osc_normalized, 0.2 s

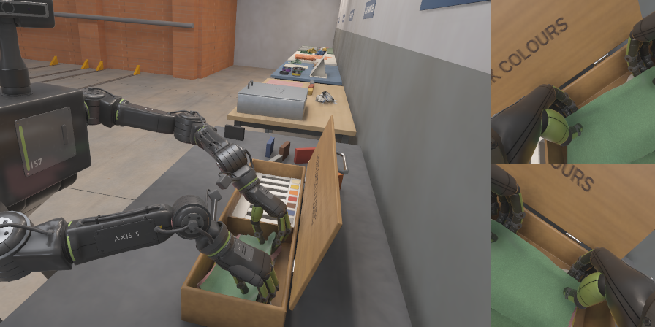R 701 -98 848, 7 15 -99, 98 18 9, 20, tips 15 30 124, 21 65 126, 4 64 125, -12 65 121, -28 66 109. L 688 67 855, 11 -13 -99, -99 -2 -11, 20, tips 15 -30 124, 21 -64 125, 4 -65 125, -12 -65 122, -28 -65 109. Base. Camera 822 -621 1357, -27 88 -39, 94 32 7

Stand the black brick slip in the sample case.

[0.000, 0.000, 0.000, 0.000, 0.000, 0.000, 0.51, 0.000, 0.000, 0.000, -0.002, 0.015, 0.001, 0.000, 0.015, 0.002, 0.000, 0.012, 0.000, 0.000, 0.009, 0.000, 0.000, 0.000, 0.000, 0.000, 0.000, 0.000, 0.52, 0.000, 0.008, 0.000, 0.000, -0.011, 0.000, 0.001, -0.011, 0.000, 0.000, -0.020, 0.001, 0.006, -0.016, 0.000, 0.000, 0.000, 0.000]
